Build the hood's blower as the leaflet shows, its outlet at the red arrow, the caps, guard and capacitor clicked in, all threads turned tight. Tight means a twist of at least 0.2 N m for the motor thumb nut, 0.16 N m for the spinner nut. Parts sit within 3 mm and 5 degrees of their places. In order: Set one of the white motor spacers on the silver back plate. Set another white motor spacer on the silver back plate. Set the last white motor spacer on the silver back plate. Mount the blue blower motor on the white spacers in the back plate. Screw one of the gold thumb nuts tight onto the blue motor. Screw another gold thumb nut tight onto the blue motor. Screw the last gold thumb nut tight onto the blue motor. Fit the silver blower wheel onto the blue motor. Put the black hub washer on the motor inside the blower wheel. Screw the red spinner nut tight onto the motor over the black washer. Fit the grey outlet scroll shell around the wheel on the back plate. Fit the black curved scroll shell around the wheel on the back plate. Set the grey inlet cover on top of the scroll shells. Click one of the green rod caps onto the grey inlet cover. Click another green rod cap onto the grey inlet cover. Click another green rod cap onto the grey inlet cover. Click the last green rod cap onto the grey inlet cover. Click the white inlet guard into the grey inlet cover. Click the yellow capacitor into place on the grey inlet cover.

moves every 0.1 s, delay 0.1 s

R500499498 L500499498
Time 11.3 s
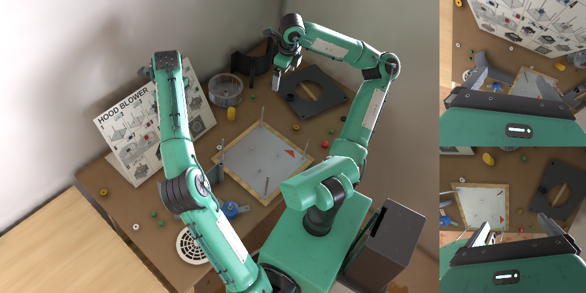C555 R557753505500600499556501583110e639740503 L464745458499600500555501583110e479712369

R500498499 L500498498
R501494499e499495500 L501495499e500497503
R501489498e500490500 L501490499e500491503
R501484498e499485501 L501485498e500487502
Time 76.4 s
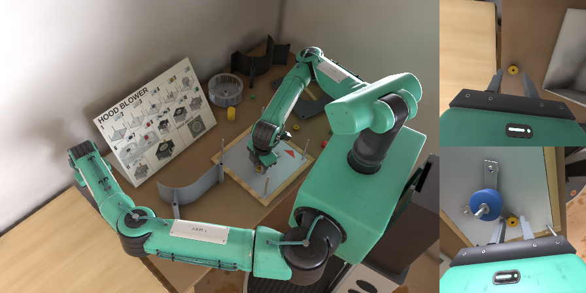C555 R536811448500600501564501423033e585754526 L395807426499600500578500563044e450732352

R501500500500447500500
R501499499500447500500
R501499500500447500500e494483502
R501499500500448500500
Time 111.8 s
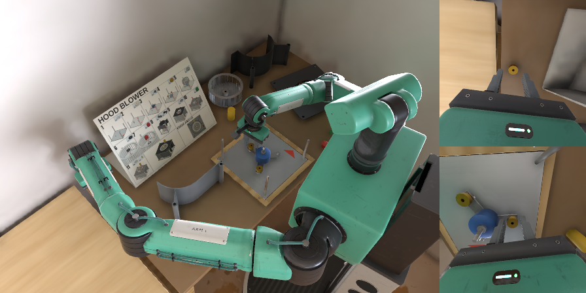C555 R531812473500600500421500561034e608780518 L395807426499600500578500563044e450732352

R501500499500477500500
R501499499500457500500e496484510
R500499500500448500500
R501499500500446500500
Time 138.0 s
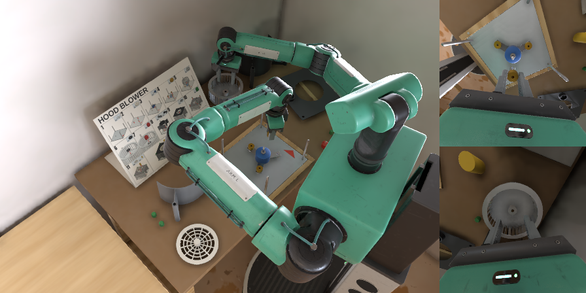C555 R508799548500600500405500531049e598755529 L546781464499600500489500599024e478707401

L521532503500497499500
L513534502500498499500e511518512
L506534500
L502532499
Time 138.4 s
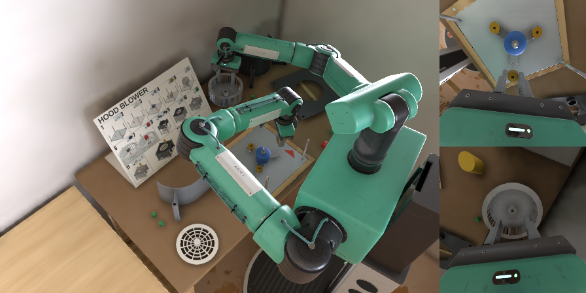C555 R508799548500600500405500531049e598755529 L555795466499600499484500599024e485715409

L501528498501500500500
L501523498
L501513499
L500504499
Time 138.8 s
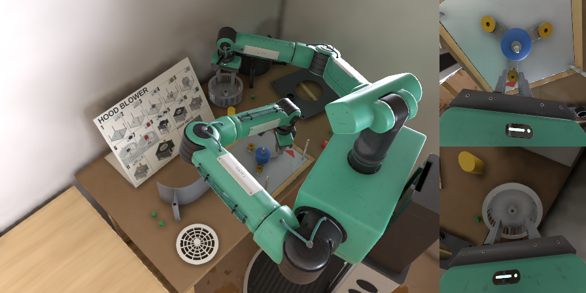C555 R508799548500600500405500531049e598755529 L555807466499600500484500599024e486722411

hold
hold
L500502498
L500505498
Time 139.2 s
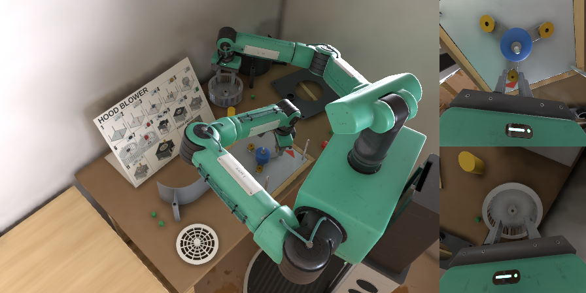C555 R508799548500600500405500531049e598755529 L555808466499600500484500599024e486723411

L500506499
L500505499
hold
hold
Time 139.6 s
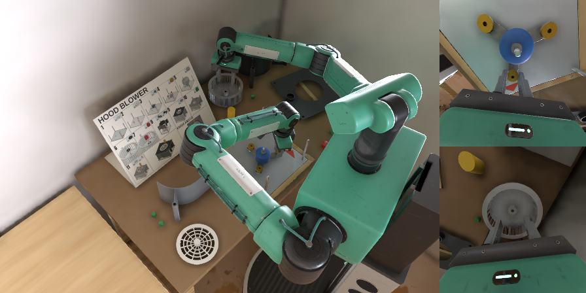C555 R508799548500600500405500531049e598755529 L554810466499600500484500599024e486724411

L501500499
hold
L501500499500503500500
L501500499500522500500e500499500
L501500499500542500500
L501500499500551500500
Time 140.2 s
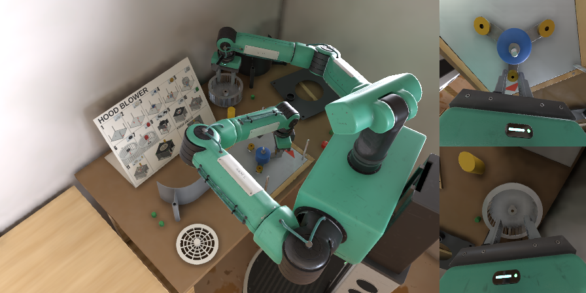C555 R508799548500600500405500531049e598755529 L554810466499600500498500600024e487724411

L501500499500552500500e500500500
L501500498500552500500
L501500498500553500500e500499501
L501500498500553499500
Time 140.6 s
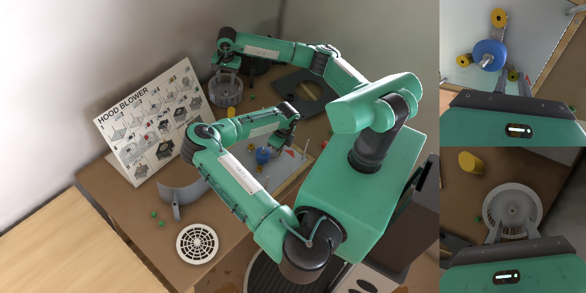C555 R508799548500600500405500531049e598755529 L555810466499600500569501573024e487724411

L501500498500553500500e500500500
L501500498500552500500
L501500498500552500500
L501500498500553500500e499501500
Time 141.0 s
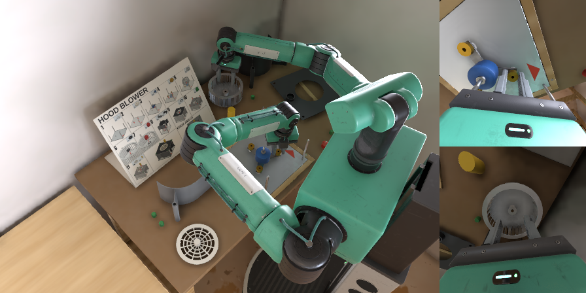C555 R508799548500600500405500531049e598755529 L555811466499600500600501491024e487723411

L500499498500552500500
L500499498500552500500e500500500
L500499498500552500500
L500499498500553500500e502499501
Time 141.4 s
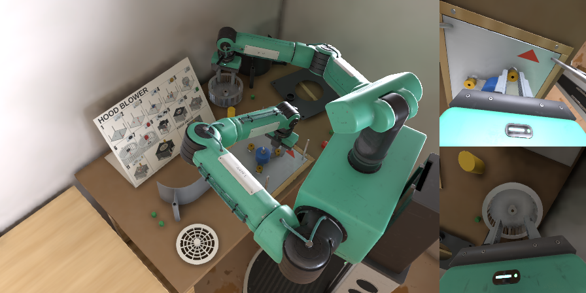C555 R508799548500600500405500531049e598754529 L555811466499600500563501423024e487723411

L500499498500553500500
L500499499500552500500
L500499499500552500500e499501500
L500499499500552500500
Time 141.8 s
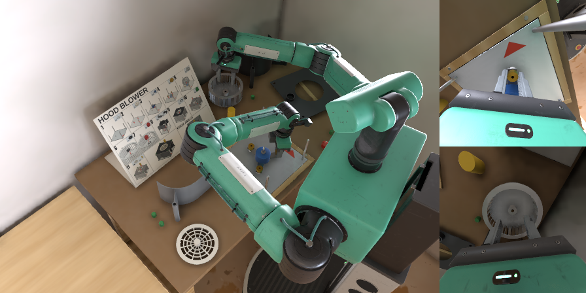C555 R508799548500600500405500531049e598754529 L555811466499600500489500401024e487723412

L500499499500552500500e500500501
L500499499500552499500
Re498500500 L500499499500553500500e500499500
L500499499500553500500
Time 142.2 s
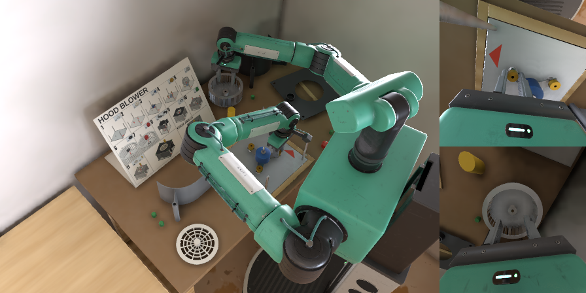C555 R508799548500600500405500531049e598754529 L555811465499600500421499438024e487722412

L500499499501552500500
L500499499501552500500e499500499
L500499499500553500500
L501499499500553500500e500500500
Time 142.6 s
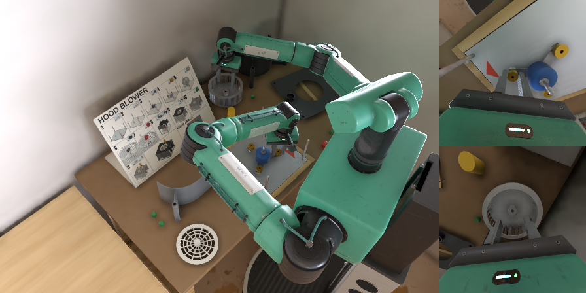C555 R508799548500600500405500531049e598754529 L555811465499600500401499514024e487723412

L501499499500548499500
L501499499500530499500
hold
L501499499500502500500
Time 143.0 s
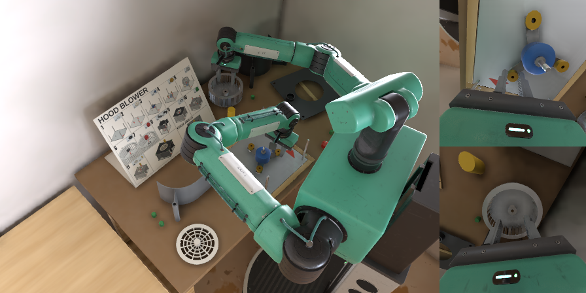C555 R508799548500600500405500531049e598754529 L555811465499600500423499564024e487723412

hold
L501499499500500499510
L501499499500500499509
hold
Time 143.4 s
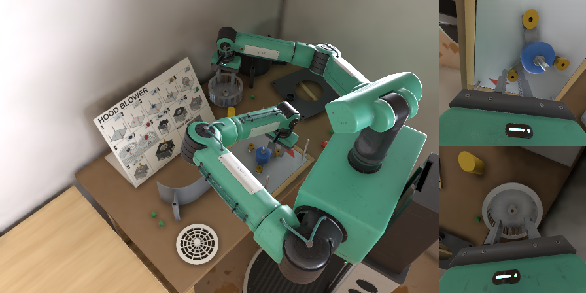C555 R508799548500600500405500531049e598754529 L555811466499600500424499565030e487723412

hold
L500499498501496500500
L500499498500477501500e501499501
L500499499500456501500e501499501
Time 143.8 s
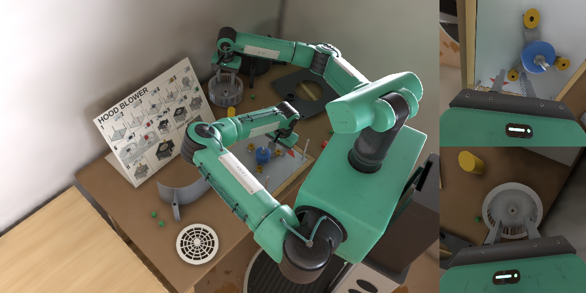C555 R508799548500600500405500531049e598754529 L555811466500600500423500564034e487723411

L500499499500448500500e501499500
L500500499500446500500
L500499499500446500500
L501498499500446500500e501501501
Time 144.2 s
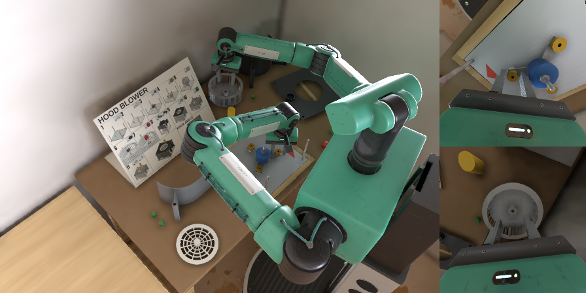C555 R508799548500600500405500531049e598755529 L555811466499600500401499486033e487723412

L501499498500446500500
L500500499500446500500
L500500499500446500500e500501499
L500499499500446501500
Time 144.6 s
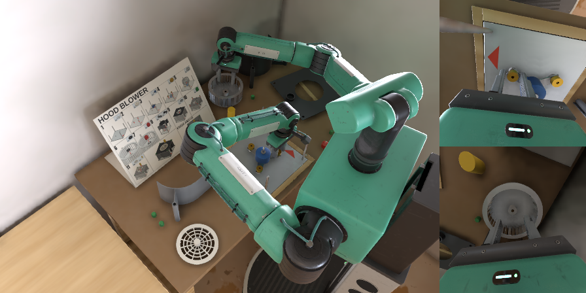C555 R508799548500600500405500531049e598754529 L555811466500600500435500424033e487723411

L500499498500446501500
L501499498500445500500e500501499
L500499499500446500500
L500499499500446500500
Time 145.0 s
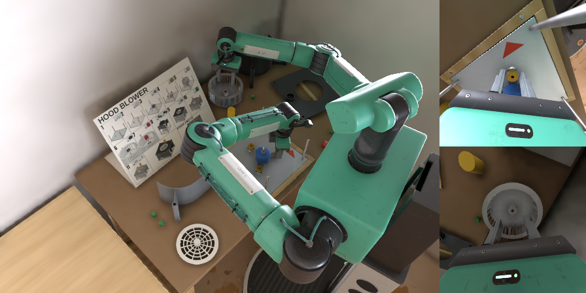C555 R508799548500600500405500531049e598754529 L555811465499600500512500401033e487723412

L500499499500446500500e501502500
L500499499500446500500
L500499499500446500500e500501500
L500499498500446500500
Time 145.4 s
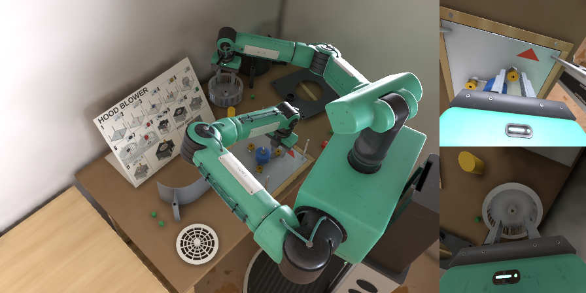C555 R508799548500600500405500531049e598754529 L555811466499600500581501441033e487723411

L500499498500446500500e500502501
L501499499500446500500
L501499499500446500500e500501501
L501499499500446500500
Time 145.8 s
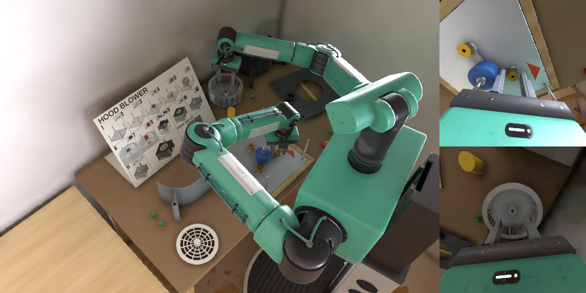C555 R508799548500600500405500531049e598754529 L555811466499600500598501519033e487723411

L500499499500446500500e500501501
L500499498500445500500
L500499498500446500500
L500499499500446500500e499501500
